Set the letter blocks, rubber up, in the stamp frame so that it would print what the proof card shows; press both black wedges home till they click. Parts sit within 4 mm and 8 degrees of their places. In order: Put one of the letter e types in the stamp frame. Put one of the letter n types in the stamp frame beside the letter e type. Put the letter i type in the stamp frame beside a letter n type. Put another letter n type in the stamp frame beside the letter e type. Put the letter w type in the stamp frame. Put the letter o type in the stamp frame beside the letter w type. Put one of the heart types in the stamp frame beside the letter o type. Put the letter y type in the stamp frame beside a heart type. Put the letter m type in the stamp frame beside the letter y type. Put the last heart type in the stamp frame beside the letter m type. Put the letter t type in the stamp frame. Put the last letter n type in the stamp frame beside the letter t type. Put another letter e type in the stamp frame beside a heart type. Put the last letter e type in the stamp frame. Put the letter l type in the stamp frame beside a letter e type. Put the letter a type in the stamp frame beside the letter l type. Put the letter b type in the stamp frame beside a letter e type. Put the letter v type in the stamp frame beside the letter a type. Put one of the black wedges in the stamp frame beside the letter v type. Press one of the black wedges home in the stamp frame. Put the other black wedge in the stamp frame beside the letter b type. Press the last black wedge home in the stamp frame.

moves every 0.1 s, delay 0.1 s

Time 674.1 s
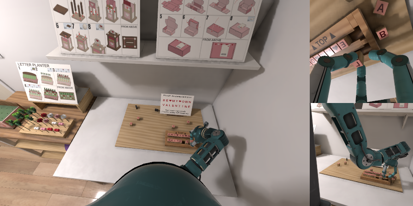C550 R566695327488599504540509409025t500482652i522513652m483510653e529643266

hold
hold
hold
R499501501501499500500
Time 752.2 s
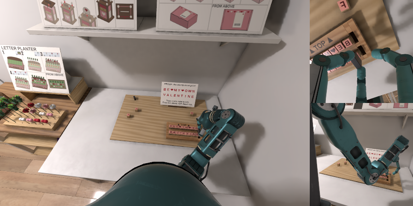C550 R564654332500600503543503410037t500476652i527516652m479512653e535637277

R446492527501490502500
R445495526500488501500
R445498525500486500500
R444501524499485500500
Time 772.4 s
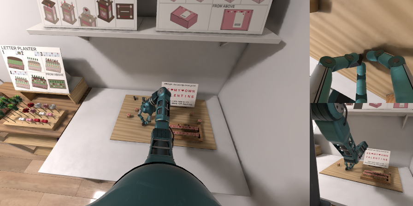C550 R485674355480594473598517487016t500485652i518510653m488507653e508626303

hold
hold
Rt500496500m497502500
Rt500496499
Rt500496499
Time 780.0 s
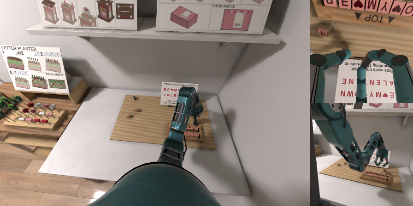C550 R558656355500597526408490538037t500469653i521512652m479512652e522631294

R532493450479479494500
R531499448486485492500
R527507452493491491500
R515519467497495493500
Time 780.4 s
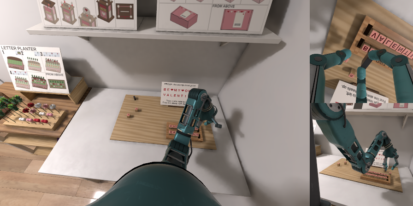C550 R571655334507600500401507511037t500469653i521512652m479512652e524636285

R503526486
R497522497
R497514500500500499500
R499507500
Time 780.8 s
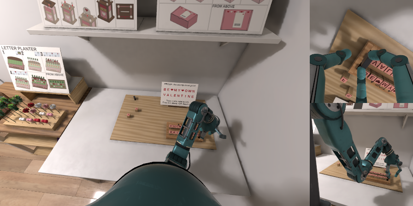C550 R574663327512599499401512508037t500469653i521512652m479512652e521641279

hold
hold
hold
R498501501
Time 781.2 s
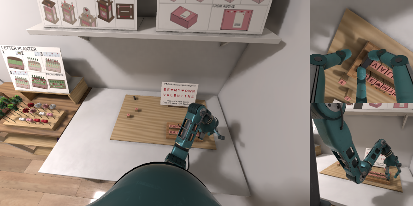C550 R573664327512599499401513508037t500469653i521512652m479512653e521641278

R496502501500500499500
R497502500
R498502500
R499503500
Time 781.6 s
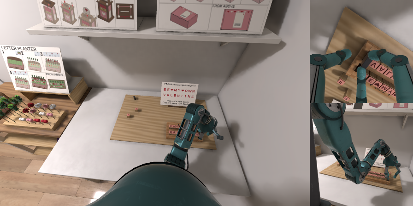C550 R572665328513599499401513508037t500469653i521512652m479512652e520641278

R500503500
R500502500
R500502500
hold
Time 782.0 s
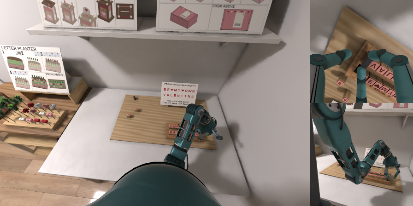C550 R572666328513599499401513508037t500469653i521512652m479512653e520642277

hold
hold
Ri503502499m497502500
Rm496502500
hold
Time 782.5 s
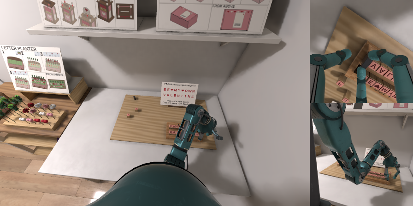C550 R572667328513599499401513508039t500469653i522513652m478513652e520642277

Ri505503500
Ri503502501m501500500
Ri502501501
hold
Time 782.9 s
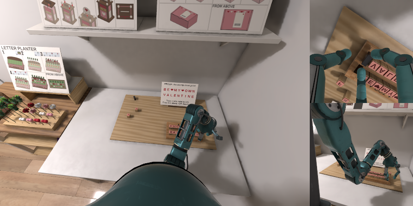C550 R572666328513599499401513508043t500469653i527515652m476514652e520642278

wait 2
R500496499t500506500i496497500m504498500
R500492499
R500493500500500502500t500506500i495497500m504498500
R499497500500500504500t500506500i495497500m504497500
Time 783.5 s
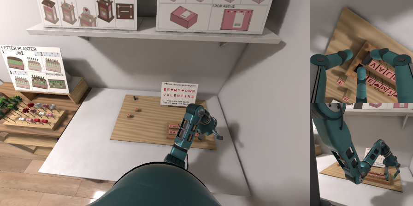C550 R572664327513599499401513508035t500474653i523514653m479512652e521641278

R498499500500500505500t500506500i495497500m504498500
R498500500501500505500t500506500i495497500m504497500
R499500500501500505500t500506500i495497500m504497500
R499500500500500505500t500506500i495497500m504497500
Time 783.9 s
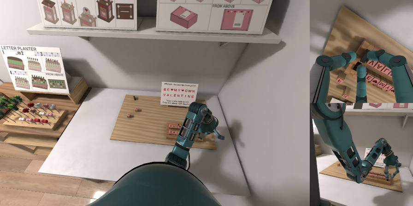C550 R571664327506600500401506508022t500481653i518510653m484509653e522640279

R498500500500500504500t500506500i495497500m505497500
R499501500500500503500t500506500i495497500m505497500
R500502500t500506500i495497500m505497500
R500503500t500506500i495497500m505497500
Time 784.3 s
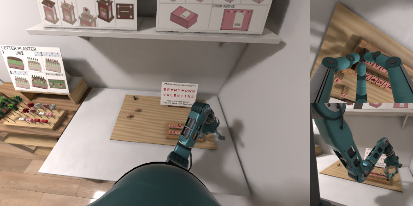C550 R571665327500600499400500508007t500490653i512507653m490506653e524640280

R499505500t500506500i495497500m505497500
R499506500i495497499m505497499
R500506500t500503499i497498499m503498499
R500505499t500506497i494496497m507496497
